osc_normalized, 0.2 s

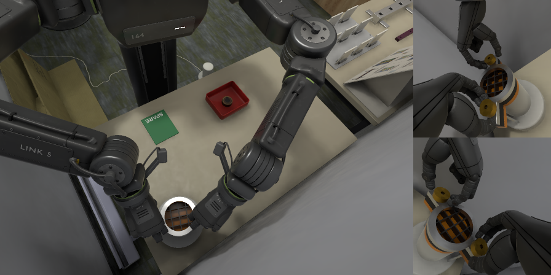R 574 -162 166, -2 -1 -100, 99 10 -2, 29, tips 12 19 104, 21 60 105, 5 60 105, -8 35 47, -19 34 43. L 598 -52 167, 0 2 -100, -36 93 2, 29, tips 12 -19 104, 21 -61 106, 5 -60 105, -8 -36 48, -18 -34 43. Base. Camera 640 -125 722, -35 24 -90, 38 92 10

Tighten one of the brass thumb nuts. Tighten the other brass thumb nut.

[-0.010, -0.006, -0.001, 0.001, 0.004, 0.570, 0.26, 0.000, 0.000, 0.000, 0.000, 0.000, 0.000, 0.000, 0.000, 0.000, 0.002, -0.011, 0.028, 0.005, -0.009, 0.019, -0.006, 0.001, -0.001, 0.006, 0.004, 0.577, 0.23, 0.000, 0.000, 0.000, -0.006, 0.000, -0.006, 0.000, 0.000, 0.000, 0.000, 0.003, 0.010, 0.000, 0.001, 0.007, 0.000, 0.000, 0.000]
